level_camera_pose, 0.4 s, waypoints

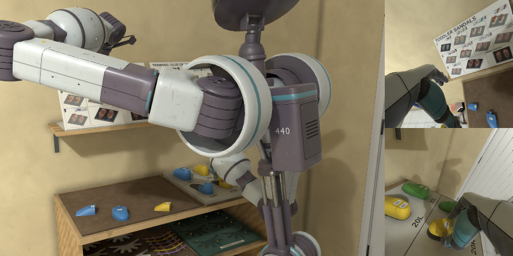R 144 617 1718, -8 98 17, 87 -2 49, 25, tips 22 26 153, 22 87 155, 9 56 79. L -348 168 1349, 0 100 0, 77 0 -64, 119, tips 22 14 152, 30 -130 154, 6 -130 154. Camera 688, 0 22 98, 100 0 0
R536654679492598517587498549025t500500500i500500500m500500500 L413542587500600500577500436119t500500500i500500500m500500500

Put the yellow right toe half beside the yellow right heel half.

R536656679492598517587498549010t502524494i504476494
